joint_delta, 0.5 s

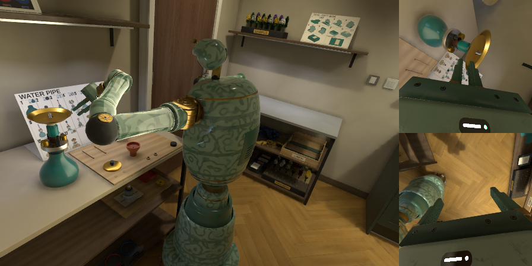R joints 92 14 87 122 53 122 3, 191 -568 175, 0 0 -100, 0 -100 0, 110. L joints 106 84 -77 138 98 -128 -140, 445 440 331, 58 51 -63, 48 41 77, 14. Torso joints 277. Base. Camera -384 918 716, 44 -78 -44, -83 -54 13

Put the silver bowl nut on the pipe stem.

L562272399290746290840532 B500500500
